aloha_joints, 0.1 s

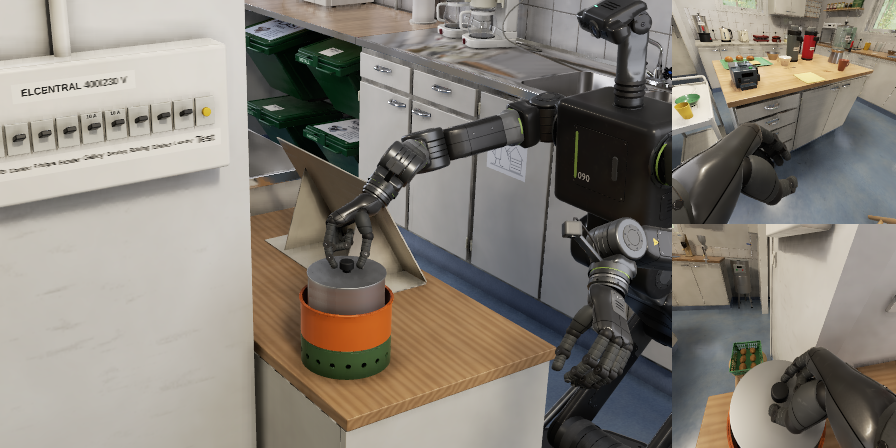R joints 85 11 -68 62 -140 68 -89, 718 -15 1004, 27 44 -85, 86 -50 1, 20, tips 16 22 124, 15 72 125, 7 43 69, -10 40 60, -21 40 54. L joints 80 53 -56 64 37 -68 98, 685 540 1033, 61 -14 -78, -22 -97 0, 23, tips 15 -28 125, 21 -66 125, 4 -66 125, -12 -66 122, -27 -68 110. Torso joints 262. Base. Camera 1667 1478 1782, -49 -79 -37, -85 52 1
[1.388, 0.926, -0.972, 1.112, 0.639, -1.181, 1.713, 0.24, 0.015, -0.028, 0.125, 0.021, -0.066, 0.125, 0.004, -0.066, 0.125, -0.012, -0.066, 0.122, -0.027, -0.068, 0.110, 1.487, 0.190, -1.191, 1.079, -2.450, 1.193, -1.560, 0.21, 0.016, 0.022, 0.124, 0.015, 0.072, 0.125, 0.007, 0.043, 0.069, -0.010, 0.040, 0.060, -0.021, 0.040, 0.054, 0.262, 0.000, 0.000, 0.000]

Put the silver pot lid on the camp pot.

[1.388, 0.926, -0.972, 1.113, 0.639, -1.181, 1.713, 0.24, 0.016, -0.028, 0.125, 0.021, -0.065, 0.125, 0.004, -0.066, 0.126, -0.012, -0.066, 0.122, -0.027, -0.069, 0.110, 1.514, 0.208, -1.179, 1.086, -2.426, 1.214, -1.575, 0.22, 0.015, 0.022, 0.124, 0.015, 0.072, 0.125, 0.007, 0.043, 0.074, -0.010, 0.040, 0.063, -0.021, 0.038, 0.058, 0.262, 0.000, 0.000, 0.000]
